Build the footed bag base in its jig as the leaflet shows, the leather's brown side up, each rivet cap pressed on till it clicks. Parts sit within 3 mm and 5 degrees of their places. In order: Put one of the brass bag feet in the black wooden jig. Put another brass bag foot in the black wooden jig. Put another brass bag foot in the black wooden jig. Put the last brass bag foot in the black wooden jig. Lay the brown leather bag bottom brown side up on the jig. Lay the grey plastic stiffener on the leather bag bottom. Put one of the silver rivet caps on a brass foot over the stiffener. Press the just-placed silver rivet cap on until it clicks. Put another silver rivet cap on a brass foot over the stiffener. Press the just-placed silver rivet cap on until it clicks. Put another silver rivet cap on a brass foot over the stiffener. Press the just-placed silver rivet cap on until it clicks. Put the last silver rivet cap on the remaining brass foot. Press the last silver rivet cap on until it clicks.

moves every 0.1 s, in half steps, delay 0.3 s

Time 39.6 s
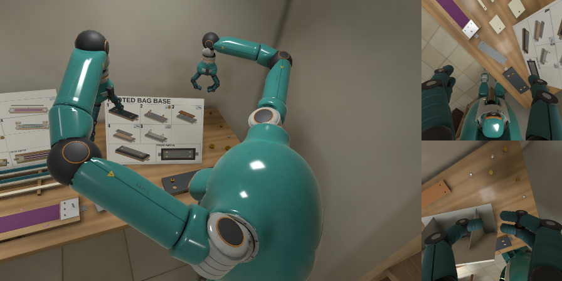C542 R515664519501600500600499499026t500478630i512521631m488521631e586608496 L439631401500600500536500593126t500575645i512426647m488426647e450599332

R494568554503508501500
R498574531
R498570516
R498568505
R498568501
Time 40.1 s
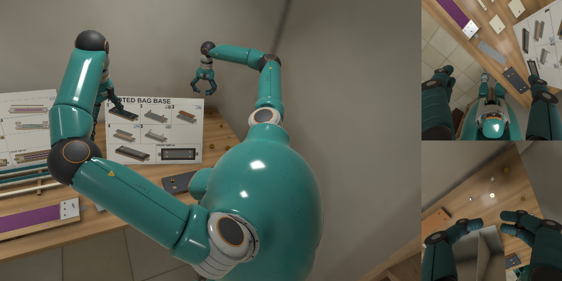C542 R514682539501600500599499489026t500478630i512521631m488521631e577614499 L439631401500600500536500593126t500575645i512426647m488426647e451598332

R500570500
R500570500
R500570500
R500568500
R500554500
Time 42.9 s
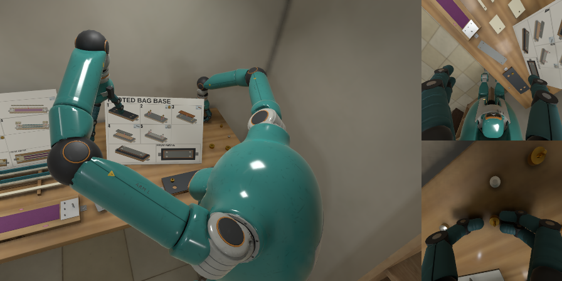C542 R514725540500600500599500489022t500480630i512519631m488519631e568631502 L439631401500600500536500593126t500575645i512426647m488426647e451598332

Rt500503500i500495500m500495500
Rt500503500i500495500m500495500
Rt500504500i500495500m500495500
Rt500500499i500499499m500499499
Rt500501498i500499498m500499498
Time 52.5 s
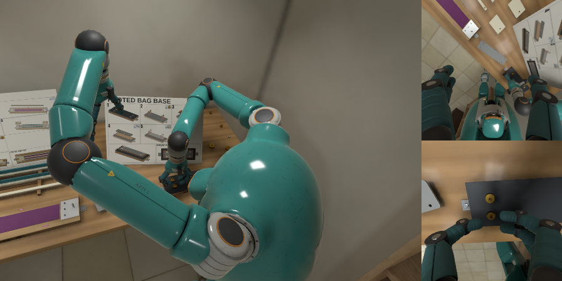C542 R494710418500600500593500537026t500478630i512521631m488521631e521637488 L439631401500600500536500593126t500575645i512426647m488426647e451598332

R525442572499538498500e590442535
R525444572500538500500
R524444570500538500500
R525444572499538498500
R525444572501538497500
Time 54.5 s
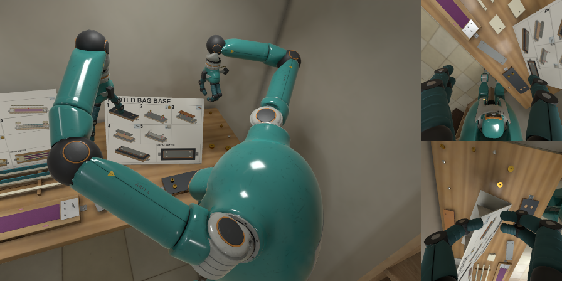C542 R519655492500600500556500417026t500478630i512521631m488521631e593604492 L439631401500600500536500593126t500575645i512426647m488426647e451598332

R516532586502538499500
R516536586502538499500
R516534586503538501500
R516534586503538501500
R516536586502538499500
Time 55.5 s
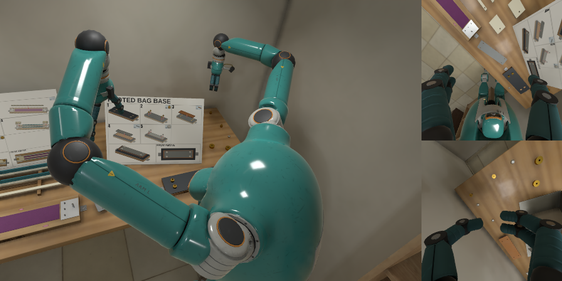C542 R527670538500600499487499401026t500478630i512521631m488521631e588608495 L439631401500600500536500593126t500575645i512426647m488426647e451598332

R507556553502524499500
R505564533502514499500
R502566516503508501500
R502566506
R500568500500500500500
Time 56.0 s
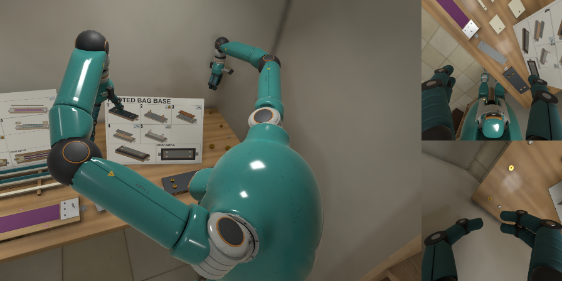C542 R530682558500600499458499409026t500478630i512521631m488521631e576615500 L439631401500600500536500593126t500575645i512426647m488426647e451599332

R500568500
R500570500
R500568500
R500564500
R500552500
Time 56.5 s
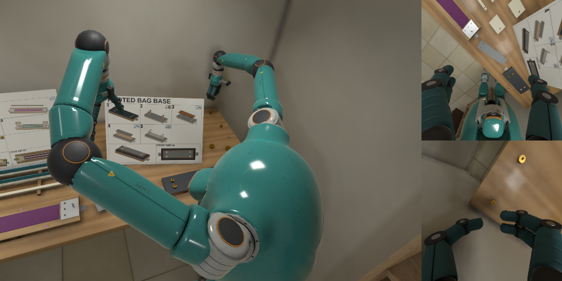C542 R531702560500600499455500411026t500478630i512521631m488521631e572624501 L439631401500600500536500593126t500575645i512426647m488426647e451598332

R500536500
R500518500
hold
hold
R500502500
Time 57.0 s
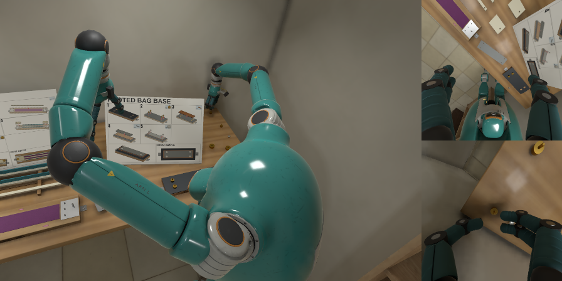C542 R531715560500600499455500411026t500478630i512521631m488521631e569629502 L439631401500600500536500593126t500575645i512426647m488426647e451598332

R500506500
hold
hold
hold
hold
hold
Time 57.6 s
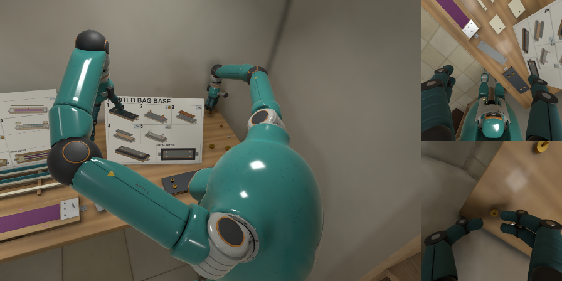C542 R531716560500600500455500411026t500478630i512521631m488521631e569630502 L439631401500600500536500593126t500575645i512426647m488426647e451599332

R498512501
R496524500
R496532500
R498532501
R500528500
R500524500
R500514500
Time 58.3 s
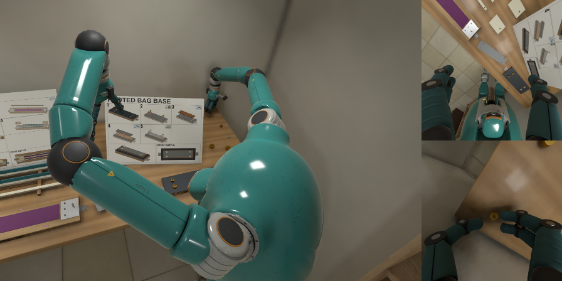C542 R530721560500600500455500411026t500478630i512521631m488521631e567633502 L439631401500600500536500593126t500575645i512426647m488426647e451599332

hold
hold
Rt500505500i500496500m500496500
Rt500506500i500495500m500495500
Ri500495500m500495500
Rt500503500i500495500m500495500
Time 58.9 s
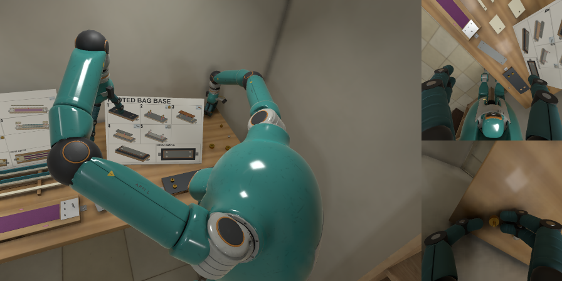C542 R530726560500600500455500411024t500479630i512520631m488520631e566636502 L439631401500600500536500593126t500575645i512426647m488426647e451598332

Rt500502500i500495500m500495500
Rt500503500i500495500m500495500
Rt500503500i500495500m500495500
Rt500504500i500495500m500495500
Rt500500499i500499499m500499499
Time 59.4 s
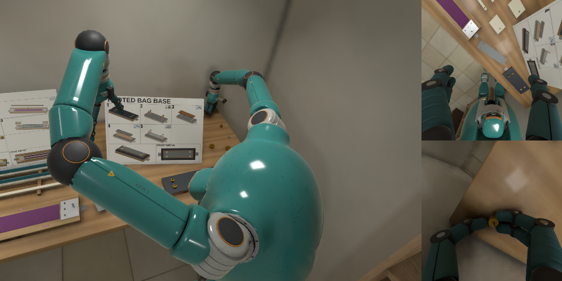C542 R530726560500600500455500411012t500484630i512513631m488513631e566636502 L439631401500600500536500593126t500575645i512426647m488426647e451598332

Rt500502498i500499498m500499498
R500498500
R500484500t500503498i500497499m500497499
R500464500
R500434494
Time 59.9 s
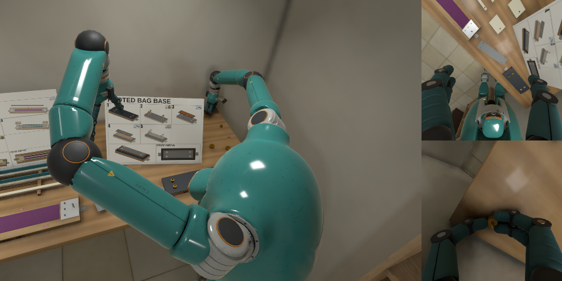C542 R530726560500600500455500411008t500486629i512511630m488511630e566636502 L439631401500600500536500593126t500575645i512426647m488426647e451599332

R501408487500498500500t500502499
R502400467500494500500
R503408445500492500500
R505418429500492500500
R506424420498490501500
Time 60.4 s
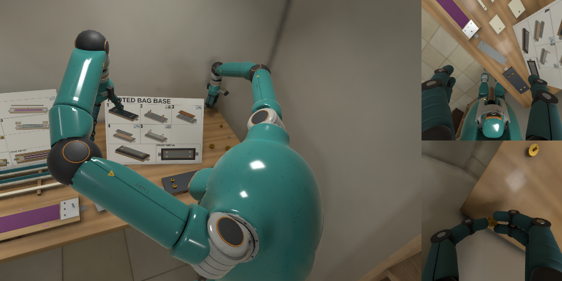C542 R530709558500600500456500410007t500486629i512510631m488510631e571627502 L439631401500600500536500593126t500575645i512426647m488426647e451598332

R506428415497488499500
R504426414497488499500
R504428414498488501500
R504428414498490501500
R506426415497490499500e547480472
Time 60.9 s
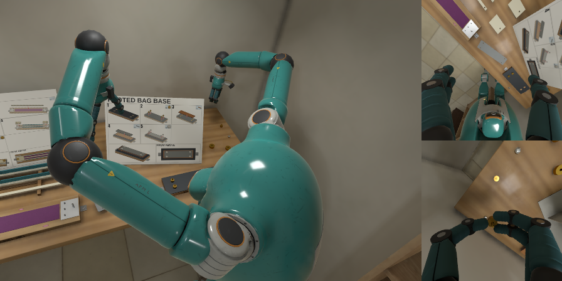C542 R532686536500600501466501406007t500486629i512510631m488510631e592608494 L439631401500600500536500593126t500575645i512426647m488426647e451599332

R504426414496488500500
R501430413496488502500
R500436409497488499500
R491448404497486499500
R481464400497486499500
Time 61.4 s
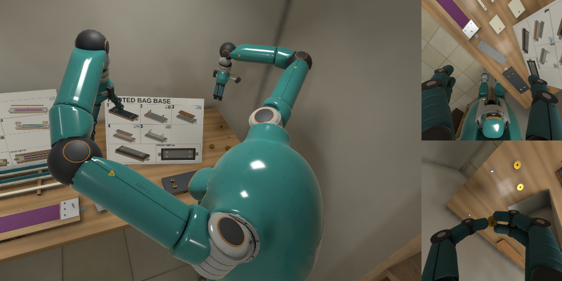C542 R534668515500600501475501403007t500486629i512510631m488510631e602603488 L439631401500600500536500593126t500575645i512426647m488426647e451598332

R469490398497484499500
R458514398496484502500
R451538406496486502500
R447554418498488501500
R445564423497488499500
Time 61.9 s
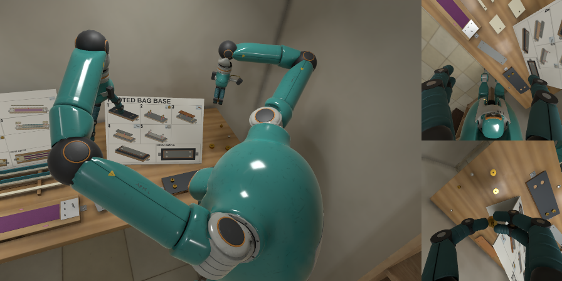C542 R530660489500600501488501401007t500486629i512510631m488510631e605601485 L439631401500600500536500593126t500575645i512426647m488426647e451598332

R445568428498488501500
R445570429498488501500
R447568429500488500500e396544532
R447570429500488500500e391548525
R445568429501488502500
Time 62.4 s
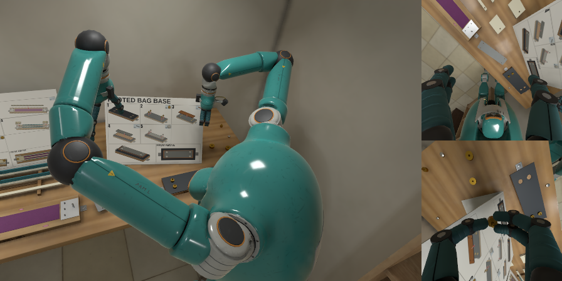C542 R516675468500600500499500400007t500486629i512510631m488510631e587607495 L439631401500600500536500593126t500575645i512426647m488426647e451598332

R446568431498490501500
R448570431498488501500
R448568431500488500500
R450562436501490502500
R462548451501492502500
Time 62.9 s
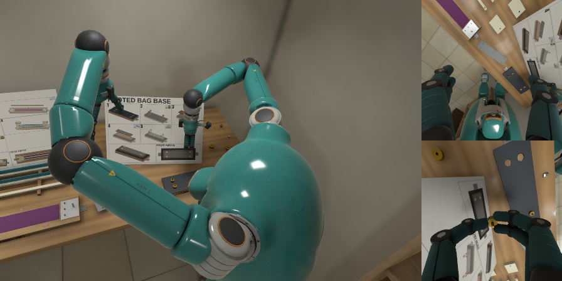C542 R502694449501600500510500400007t500486629i512510631m488510631e557621501 L439631401500600500536500593126t500575645i512426647m488426647e451598332

R476532469
R489514485498498501500
hold
R500500500
hold
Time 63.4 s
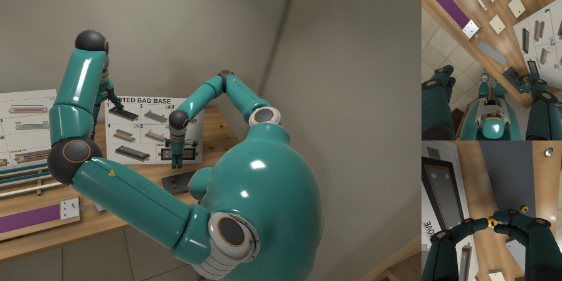C542 R492706436500600500517500401007t500486629i512510631m488510631e536636495 L439631401500600500536500593126t500575645i512426647m488426647e451598332

B499500499
B494497490
B485492473
B474488455
B466485443
B463483439
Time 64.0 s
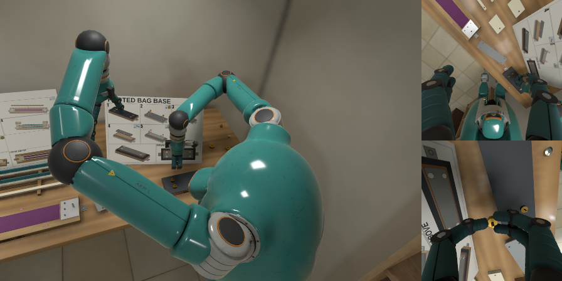C542 R494707437501600500515500401007t500486629i512510631m488510631e543637496 L440631403501600500538500592126t500575645i512426647m488426647e453598336

B466484444
B473488454
Rt500502500i500497498m500497498 B483493470
hold
hold
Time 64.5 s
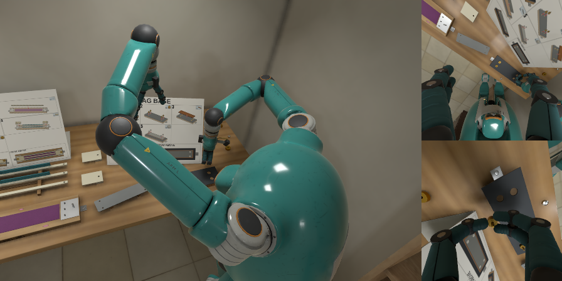C542 R528706447500600500497500400007t500486629i512510631m488510631e582636496 L469630424500600500555500584126t500575645i512426647m488426647e466598354

hold
hold
hold
hold
hold
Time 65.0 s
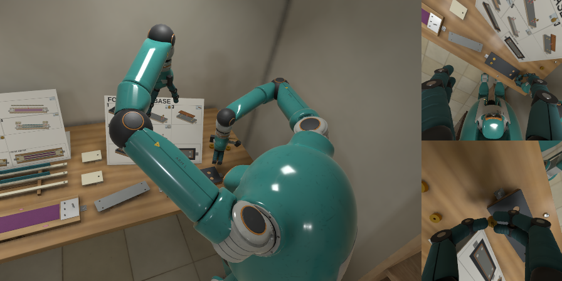C542 R536707448500600500492500400007t500486630i512510631m488510631e594637495 L476631428500600500559500581126t500575645i512426647m488426647e470598359

hold
R499500498500494500500
R499500498500488500500
R498500497500478500500
R495500496500470500500
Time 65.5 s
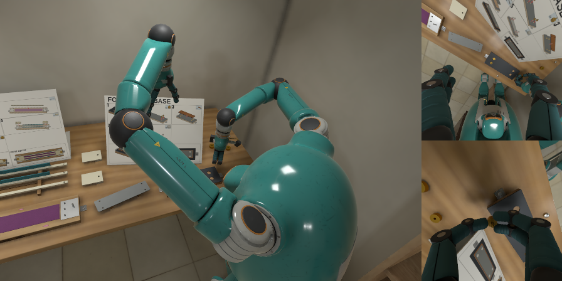C542 R536707448500600500492500400007t500486630i512510631m488510631e594636495 L476631428500600500559500581126t500575645i512426647m488426647e470598359

R495500496500464500500
R496500495500462500500
R496500495500462500500
R496500495500464500500
R495502496500464500500
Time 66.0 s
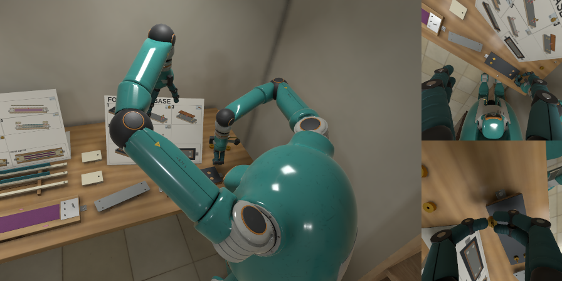C542 R535707447500600500514499401007t500486630i512510631m488510631e592637495 L476631428500600500559500581126t500575645i512426647m488426647e471598359

R495502496500462500500
R496500495500462500500
R496500495500464500500
R496502495500464500500e492492499
R495502496501462502500
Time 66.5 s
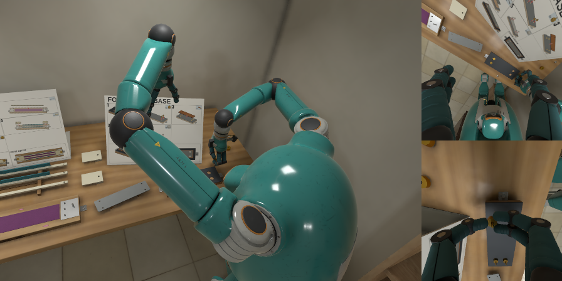C542 R534707446500600500550499413007t500486630i512510631m488510631e590637494 L476631428500600500559500581126t500575645i512426647m488426647e471598359

R494500495501462502500
R496500495500464500500 L500500500
R495500496500464500500
R495500496500462500500
R496500495500462500500
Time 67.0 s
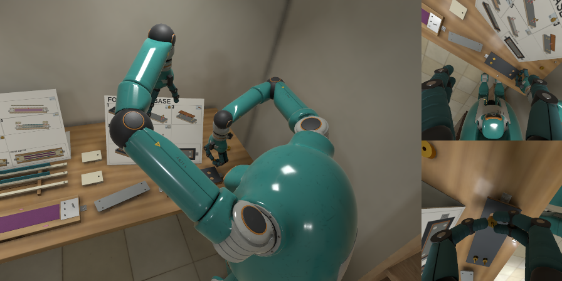C542 R533707445500600500574500433007t500486630i512510631m488510631e588636494 L476631428500600500559500581126t500575645i512426647m488426647e471598359

R496500495500464500500
R495500494500464500500
R494502495500462500500
R495502496500462500500
R495500496500462500500
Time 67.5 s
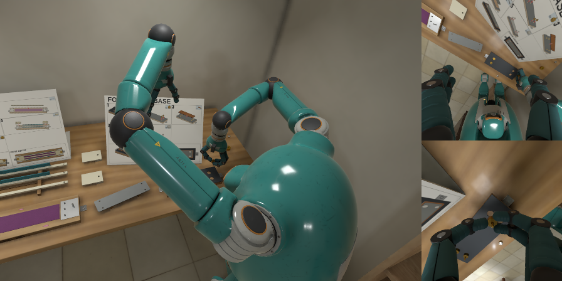C542 R532707444500600500592500462007t500486630i512510631m488510631e586636493 L476631428500600500559500581126t500575645i512426647m488426647e471598359

R496500495500464500500
R496500495500464500500
R496500495500464500500e492492499
R495502496500462500500
R495502496500462500500
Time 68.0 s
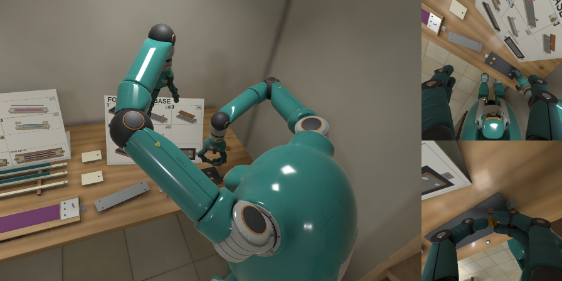C542 R530707442500600500600500496007t500486630i512510631m488510631e584636493 L476631428500600500559500581126t500575645i512426647m488426647e471598359

R495506496500464500500
R496526495500472500500
R499546496500478500500
R499546498
R500534500500496503500
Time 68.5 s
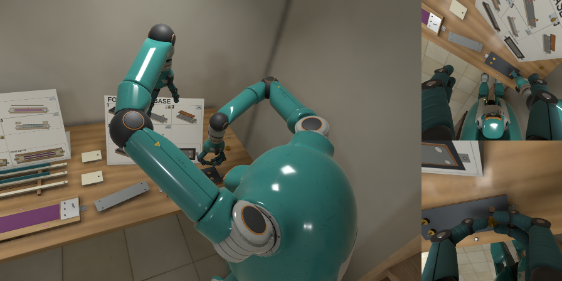C542 R529708441500600500595500533007t500486630i512510631m488510630e581636492 L476631428500600500559500581126t500575645i512426647m488426647e471598359

R500520500
R502512499500500500500
hold
hold
hold
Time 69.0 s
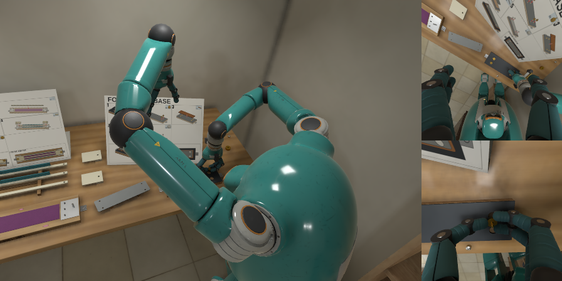C542 R529718441500600500592500540007t500486630i512510631m488510630e581641492 L476631428500600500559500581126t500575645i512426647m488426647e471598359

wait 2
R500502500
R501506502
R501510502
R501510502
R502510499
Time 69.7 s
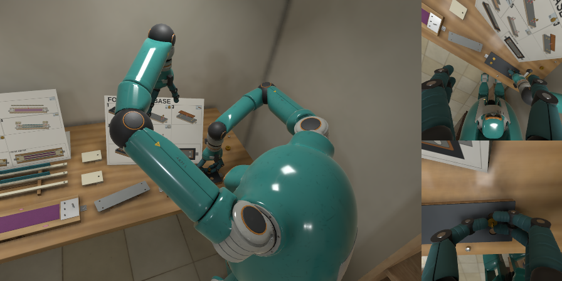C542 R529718441500600500592500540007t500486630i512510631m488510630e581642491 L476631428500600500559500581126t500575645i512426647m488426647e471598359

R500510500
R500510500
R500510500
R500500500
hold
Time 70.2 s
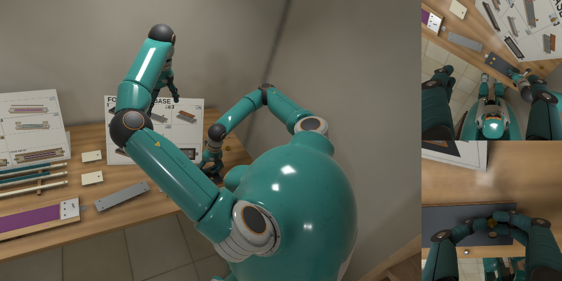C542 R529721441500600500592500540007t500486630i512510630m488510630e581643491 L476631428500600500559500581126t500575645i512426647m488426647e471598359

hold
hold
hold
hold
Rt500501499i500498499m500498499
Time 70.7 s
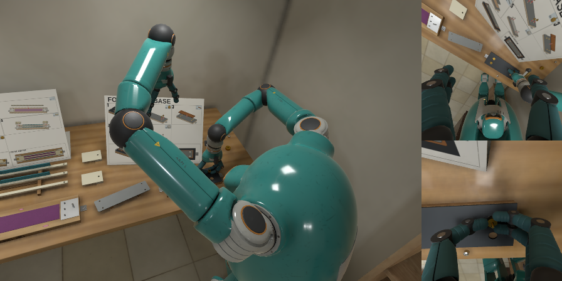C542 R529721441500600500592500540007t500486630i512510630m488510630e581644491 L476631428500600500559500581126t500575645i512426647m488426647e471598359

Rt500501500i500499500m500499500
R500498500t500499500i500501500m500501500
Rt500498500i500503500m500503500
Rt500496500i500504500m500504500
Rt500495500i500506500m500506500
Ri500507500m500506500
hold
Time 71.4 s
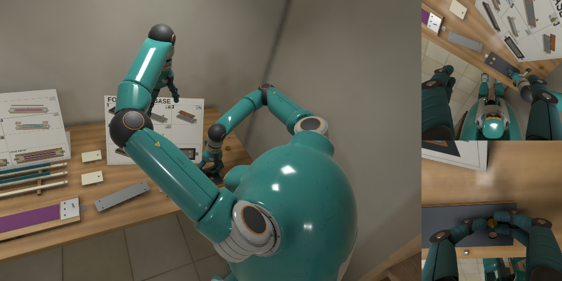C542 R529721441500600500592500540011t500484630i512512630m488512630e581643491 L476631428500600500559500581126t500575645i512426647m488426647e471598359

hold
hold
Rm500501500
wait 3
R500486500t500498500i500502500m500502500
R501466504
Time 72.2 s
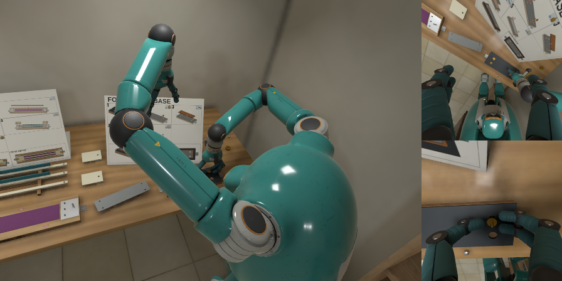C542 R529721441500600500592500540023t500479630i512519630m488519631e581643491 L476631428500600500559500581126t500575645i512426647m488426647e471598359

R506444521t500499500
R511434542
R520450570
R527478590
R531494602
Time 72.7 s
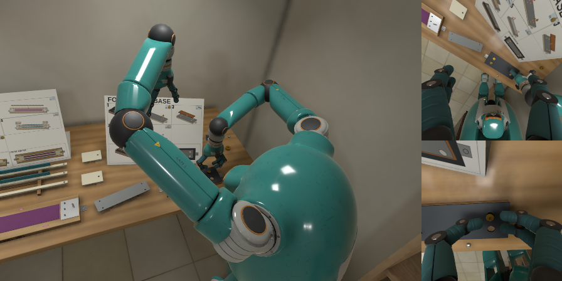C542 R530710445500600500592500540026t500478630i512521631m488521631e586636493 L476631428500600500559500581126t500575645i512426647m488426647e471598359

R533498603
R533500603
R531502604e559476498
R528500604
R527500605
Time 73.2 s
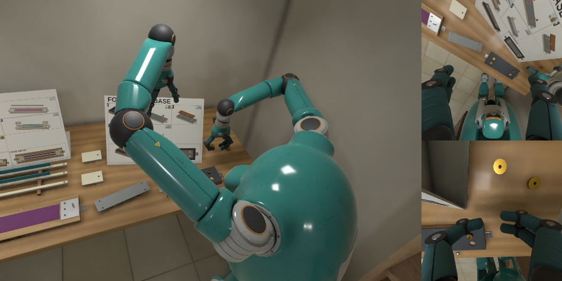C542 R538707471500600499592500540026t500478630i512521631m488521631e606629496 L476631428500600500559500581126t500575645i512426647m488426647e471598359

R521500604
R517500605502498499500
R511500607
R505500606
R501500607
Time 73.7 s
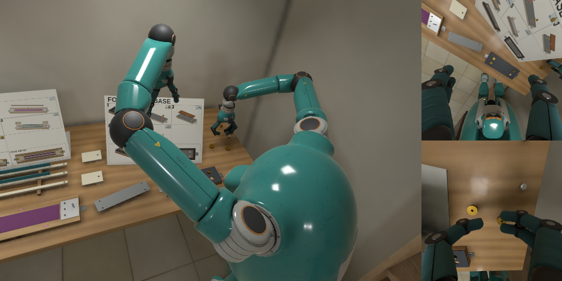C542 R544707496500600499592500540026t500478630i512521631m488521631e615626495 L476631428500600500559500581126t500575645i512426647m488426647e471598359

R498504604
R499520586
R500536560
R501540534
R500532513
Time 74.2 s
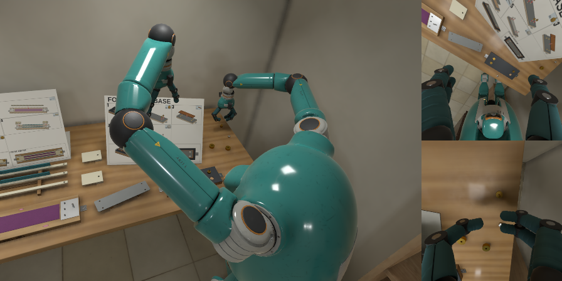C542 R544708524500600499591500540026t500478630i512521631m488521631e611629495 L476631428500600500559500581126t500575645i512426647m488426647e471598359

R500520503
R500512500
hold
hold
hold
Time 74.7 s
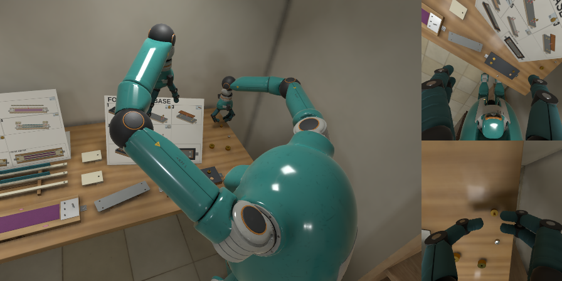C542 R544716531500600499591500540026t500478630i512521631m488521631e606635496 L476631428500600500559500581126t500575645i512426647m488426647e471598359

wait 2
R500510497
R502522496
R502532496e494506499
R502532499
R500526500
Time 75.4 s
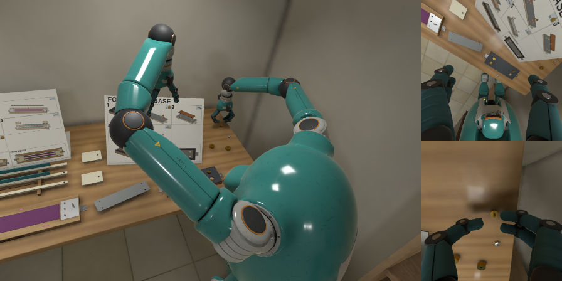C542 R544718530500600500591500540026t500478630i512521631m488521631e606636496 L476631428500600500559500581126t500575645i512426647m488426647e471598359

R500524500
R500516500
hold
hold
Rt500505500i500496500m500496500
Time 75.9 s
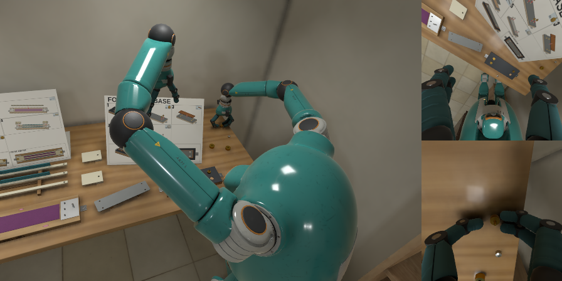C542 R544725530500600499591500540026t500478630i512521631m488521631e604639495 L476631428500600500559500581126t500575645i512426647m488426647e471598359

Rt500506500i500495500m500495500
Ri500495500m500495500
Rt500503500i500495500m500495500
Rt500502500i500495500m500495500
Rt500503500i500495500m500495500
Rt500503500i500495500m500495500
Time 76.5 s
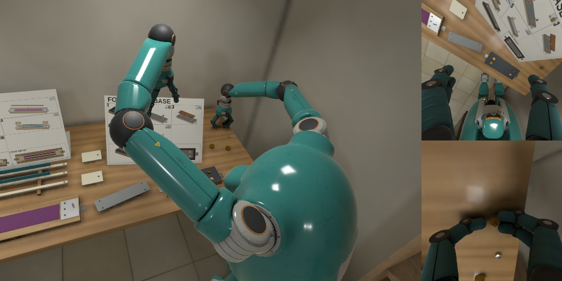C542 R544725530500600499591500540016t500483630i512517631m488517631e604639495 L476631428500600500559500581126t500575645i512426647m488426647e471598359

Rt500504500i500495500m500495500
Rt500500499i500499499m500499499
Rt500502497i500499498m500498498
R500498500
R500484500t500503499i500498499
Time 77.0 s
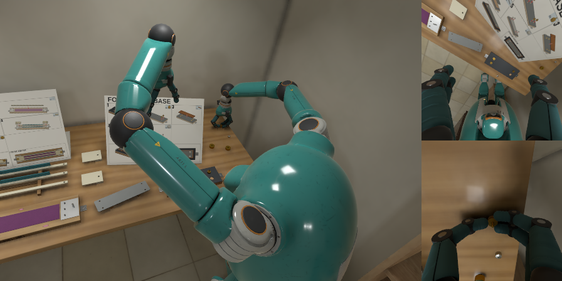C542 R544725530500600499591500540008t500486630i512511631m488511631e604639495 L476631428500600500559500581126t500575645i512426647m488426647e471598359

R499466498m500498499
R498438491
R497420480
R493430450
R489456418
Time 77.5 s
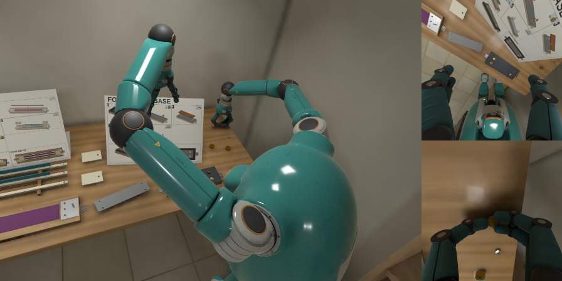C542 R544722530500600500591500540007t500486629i512511630m488511630e605637496 L476631428500600500559500581126t500575645i512426647m488426647e471598359

R487482400
R485494394
R484500392
R484500392
R485500394
